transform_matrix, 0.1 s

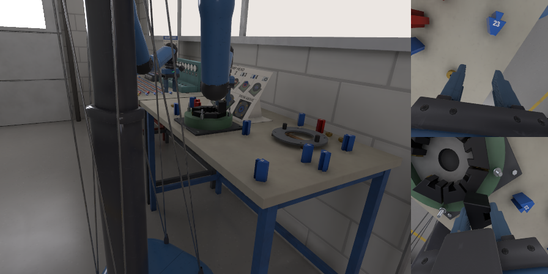R 430 -60 137, 1 0 -100, 60 -80 1, 37. L 550 356 127, -1 0 -100, -97 25 1, 48. Base. Camera -624 -652 402, 79 51 -34, 55 -83 4
right matrix: 0.801 0.598 0.011 0.430 0.598 -0.801 -0.004 -0.060 0.007 0.009 -1.000 0.137; gripper: 0.037
left matrix: -0.255 -0.967 -0.006 0.550 -0.967 0.255 0.002 0.356 -0.001 0.007 -1.000 0.127; gripper: 0.048
base: 0.000 0.000 0.000

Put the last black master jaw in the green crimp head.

right matrix: 0.794 0.607 -0.002 0.431 0.607 -0.794 0.003 0.003 0.001 -0.004 -1.000 0.137; gripper: 0.026
left matrix: -0.255 -0.967 -0.006 0.550 -0.967 0.255 0.001 0.356 0.000 0.006 -1.000 0.127
